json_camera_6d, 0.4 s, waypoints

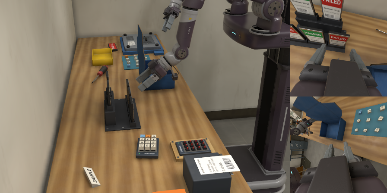R 120 -386 1862, -33 88 -34, -44 17 88, 34. L -20 -57 1455, -76 61 20, -12 -43 90, 80. Base. Camera 1496, -2 -90 -44
{"right": {"position": [0.120, -0.386, 1.862], "rotation": [-0.835, -0.442, -0.327, -0.437, 0.173, 0.883], "gripper": 0.034}, "left": {"position": [-0.020, -0.057, 1.455], "rotation": [-0.634, -0.662, -0.400, -0.116, -0.430, 0.896], "gripper": 0.080}, "base": [0.000, 0.000, 0.000]}

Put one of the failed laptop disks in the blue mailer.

{"right": {"position": [0.081, -0.394, 1.871], "rotation": [-0.603, -0.466, -0.648, -0.710, -0.058, 0.702], "gripper": 0.034}, "left": {"position": [-0.020, -0.057, 1.455], "rotation": [-0.634, -0.662, -0.400, -0.116, -0.430, 0.895], "gripper": 0.080}, "base": [0.000, 0.000, 0.000]}
